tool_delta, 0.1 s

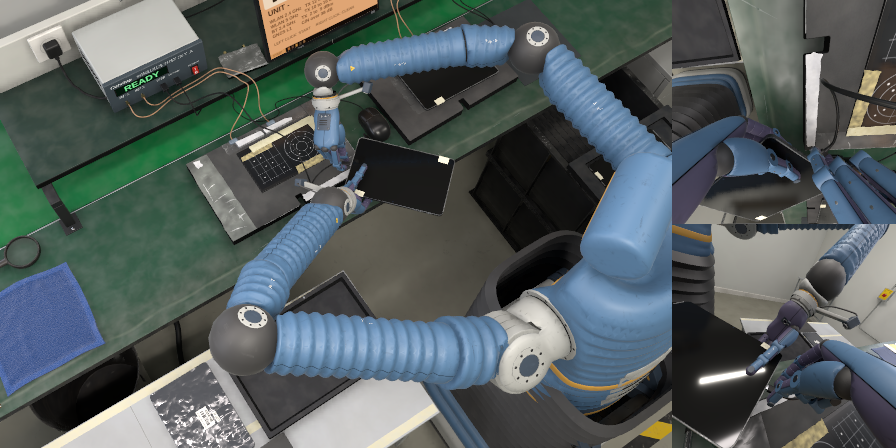R 85 1588 898, 35 93 -14, -26 -5 -96, 0, tips 13 35 144, 14 60 144, 6 37 66, -9 36 58. L 125 1589 866, 37 22 90, -18 -94 30, 1, tips 11 -36 145, 24 -52 141, 11 -53 145, -10 -60 140. Camera 1678, 4 91 41, 100 -4 0

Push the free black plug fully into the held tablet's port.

R495504499501498501500t499500501i500499500m500500500r500500500 L500501500500500499499t512458489i497511495m493524485r500517493
